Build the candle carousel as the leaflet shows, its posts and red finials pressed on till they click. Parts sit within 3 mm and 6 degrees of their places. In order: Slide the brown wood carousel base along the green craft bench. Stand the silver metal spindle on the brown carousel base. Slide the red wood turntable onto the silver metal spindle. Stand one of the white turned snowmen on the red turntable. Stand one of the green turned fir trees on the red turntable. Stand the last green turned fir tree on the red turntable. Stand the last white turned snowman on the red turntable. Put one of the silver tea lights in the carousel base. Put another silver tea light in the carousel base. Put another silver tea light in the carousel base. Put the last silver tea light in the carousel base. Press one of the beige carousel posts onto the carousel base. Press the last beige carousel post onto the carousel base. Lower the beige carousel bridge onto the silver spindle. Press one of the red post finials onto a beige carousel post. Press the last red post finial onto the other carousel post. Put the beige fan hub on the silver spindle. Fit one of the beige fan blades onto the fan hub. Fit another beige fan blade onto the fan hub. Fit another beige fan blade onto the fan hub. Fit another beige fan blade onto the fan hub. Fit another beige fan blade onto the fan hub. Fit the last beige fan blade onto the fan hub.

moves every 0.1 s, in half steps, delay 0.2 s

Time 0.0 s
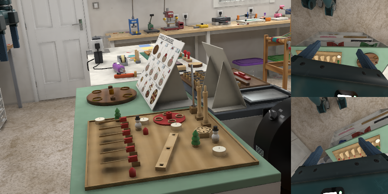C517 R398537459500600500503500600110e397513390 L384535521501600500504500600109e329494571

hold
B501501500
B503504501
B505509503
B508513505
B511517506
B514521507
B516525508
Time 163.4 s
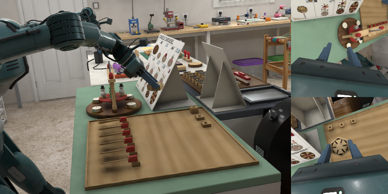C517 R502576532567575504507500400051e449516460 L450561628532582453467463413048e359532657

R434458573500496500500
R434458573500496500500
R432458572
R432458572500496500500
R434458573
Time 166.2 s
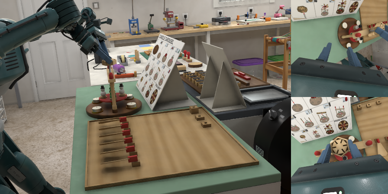C517 R461562576566574509513500401051e440507498 L450561628532582453467463413048e359532657

R500500500
hold
hold
R486484497
R474464493497496501462
R475450479485482506500
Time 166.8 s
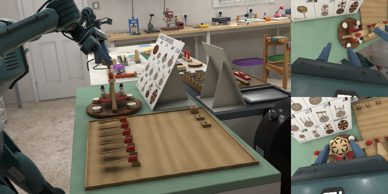C517 R461562576566575509513500401062e439507498 L450561628532582453467463413048e359532657

R486450464471468511500
R496476450462454518500
R499506440459446520500
R504526440459440520500
R503532446460438521500
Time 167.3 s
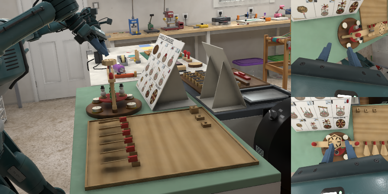C517 R457553567556583508540481411025e442502487 L450561628532582453467463413048e359532657

R503536454462438522500
R504534456467436523500
R506534457471434523500
R507532458474432522500
R511532460477430524500
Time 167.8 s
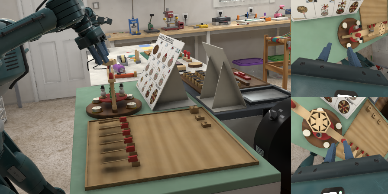C517 R457561553534594504586471458024e447508474 L450561628532582453467463413048e359532657

R512532463479430525500
R513532464484430525500
R515530465488430525500
R519530467493428526500
R519532470495428525500
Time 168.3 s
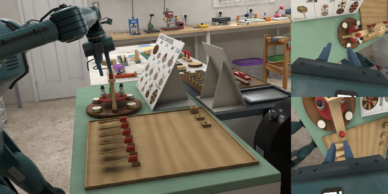C517 R460570543510600501597490524024e450517466 L450561628532582453467463413048e359532657

R521532471497428526500
R523532472501430526500
R527532472505430528500
R532534472509430528500
R533536475512430527500
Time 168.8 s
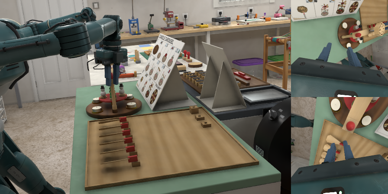C517 R466578535485599497561511578024e451528464 L450561628532582453467463413048e359532657

R534538473515430527500
R532544472518434529500
R526550474519440527500
R514548478514460517500
R502538488507480508500
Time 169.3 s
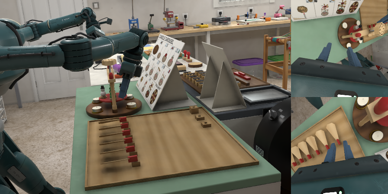C517 R475589527462592494501507600024e451538471 L450561628532582453467463413048e359532657

R498520495503492502500
R498508499
hold
hold
R494514499
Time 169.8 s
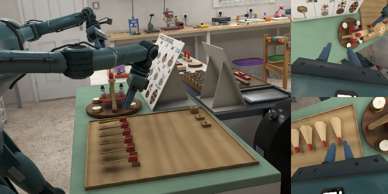C517 R476596525457590493486501599024e451541471 L450561628532582453467463413048e359532657

R486528497
R484532496
R488528498
R487526499
R489522499
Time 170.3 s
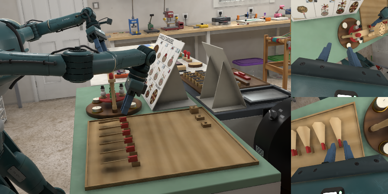C517 R473601524457590493486501599024e451544469 L450561628532582453467463413048e359532657

R494514499
hold
hold
R500500500500500500476
hold
